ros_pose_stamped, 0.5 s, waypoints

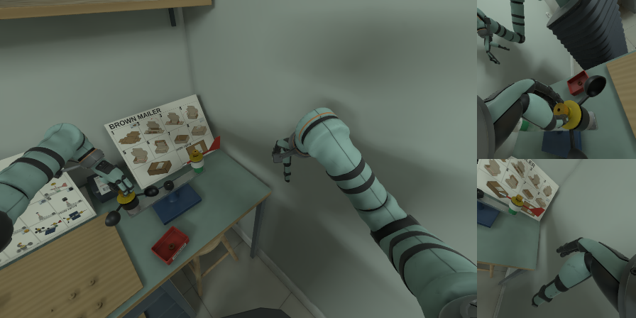R 452 -215 302, 0 0 -100, 100 -2 -1, 81, tips 13 -10 103, 18 89 104, 3 90 105. L 544 266 187, 0 0 -100, 44 90 -1, 18, tips 12 -23 104, 20 -54 105, 5 -55 105. Base. Camera 102 -17 684, 71 -15 -68, -20 -98 1
right_pose: {position: {x: 0.4524, y: -0.2152, z: 0.3022}, orientation: {x: -0.716, y: -0.699, z: 0.000, w: 0.003}}
right_gripper: {position: 0.0806}
right_thumb: {thumb_x: 0.0127, thumb_y: -0.0104, thumb_z: 0.1033}
right_index: {index_x: 0.0178, index_y: 0.0890, index_z: 0.1043}
right_middle: {middle_x: 0.0034, middle_y: 0.0896, middle_z: 0.1053}
left_pose: {position: {x: 0.5437, y: 0.2657, z: 0.1868}, orientation: {x: -0.224, y: -0.974, z: 0.003, w: 0.001}}
left_gripper: {position: 0.0185}
left_thumb: {thumb_x: 0.0120, thumb_y: -0.0235, thumb_z: 0.1037}
left_index: {index_x: 0.0195, index_y: -0.0540, index_z: 0.1053}
left_middle: {middle_x: 0.0055, middle_y: -0.0552, middle_z: 0.1052}
base: {forward: 0.0000, left: 0.0000, turn_left: 0.000}

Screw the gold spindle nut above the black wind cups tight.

right_pose: {position: {x: 0.4527, y: -0.2150, z: 0.3020}, orientation: {x: -0.716, y: -0.698, z: 0.001, w: 0.002}}
right_thumb: {thumb_x: 0.0126, thumb_y: -0.0103, thumb_z: 0.1033}
left_pose: {position: {x: 0.5443, y: 0.2656, z: 0.1871}, orientation: {x: -0.163, y: -0.987, z: 0.001, w: 0.001}}
left_gripper: {position: 0.0216}
left_thumb: {thumb_x: 0.0122, thumb_y: -0.0223, thumb_z: 0.1038}
left_index: {index_x: 0.0193, index_y: -0.0562, index_z: 0.1050}
left_middle: {middle_x: 0.0055, middle_y: -0.0562, middle_z: 0.1052}
base: {forward: 0.0001, left: 0.0001, turn_left: 0.000}
